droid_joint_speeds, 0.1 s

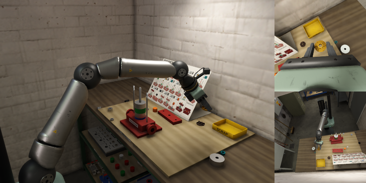R joints -23 35 -47 71 26 45 3, 746 -92 194, 60 -21 -77, -39 -92 -5, 42. Torso joints 321. Base. Camera 27 -688 597, 48 80 -35, 85 -52 -1

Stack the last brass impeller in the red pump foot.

[-0.29, -0.57, 0.14, 0.45, -0.13, -0.20, -0.45, 0.64, 0.000, 0.000, 0.000, 0.00]
